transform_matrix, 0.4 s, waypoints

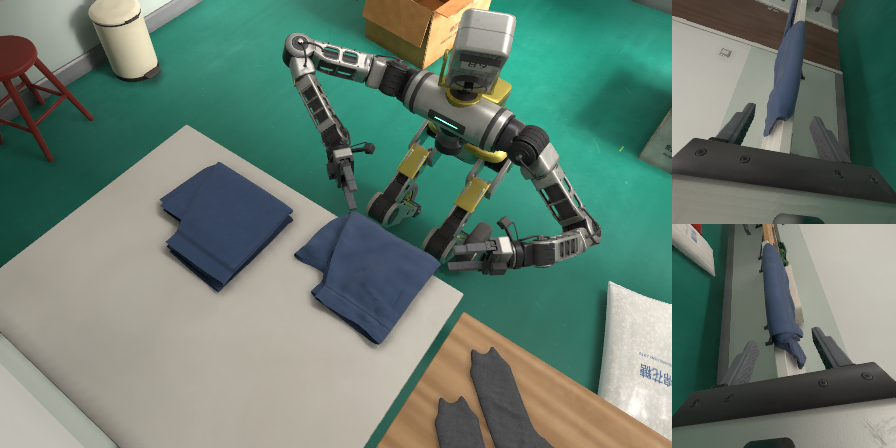R 464 -64 13, 62 78 -5, 7 0 100, 75. L 456 244 11, 66 -75 -5, -7 0 -100, 77. Base. Camera 1133 383 1052, -45 -34 -82, -62 79 2
right matrix: -0.778 0.069 0.624 0.464 0.626 0.004 0.780 -0.064 0.052 0.998 -0.046 0.013; gripper: 0.075
left matrix: -0.749 -0.075 0.658 0.456 -0.660 0.004 -0.751 0.244 0.054 -0.997 -0.052 0.011; gripper: 0.077
base: 0.000 0.000 0.000

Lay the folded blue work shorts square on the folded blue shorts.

right matrix: -0.778 0.069 0.624 0.475 0.626 0.004 0.780 -0.051 0.051 0.998 -0.046 0.010
left matrix: -0.749 -0.075 0.658 0.467 -0.661 0.004 -0.751 0.232 0.054 -0.997 -0.052 0.010
